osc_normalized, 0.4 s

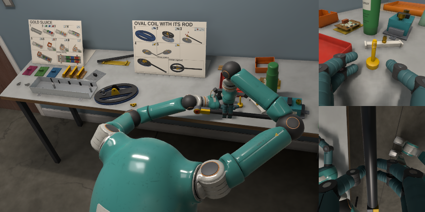R 473 -117 162, -4 9 -100, -92 -38 0, 12, tips 0 -16 144, 12 13 146, -12 13 146. L 661 -68 36, 65 -68 -34, -73 -69 1, 47, tips 0 33 145, 12 -31 147, -12 -31 146. Base. Camera -461 -550 1234, 55 47 -69, 52 -84 -16

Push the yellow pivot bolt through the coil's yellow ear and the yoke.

[0.000, 0.000, 0.000, 0.000, 0.000, 0.000, 0.99, 0.000, 0.000, 0.000, 0.000, 0.000, 0.000, 0.000, 0.000, 0.000, 0.083, -0.101, -0.065, 0.000, 0.000, 0.000, 0.26, 0.000, 0.000, 0.000, 0.000, 0.000, 0.000, 0.000, 0.000, 0.000, 0.000, 0.000, 0.000]
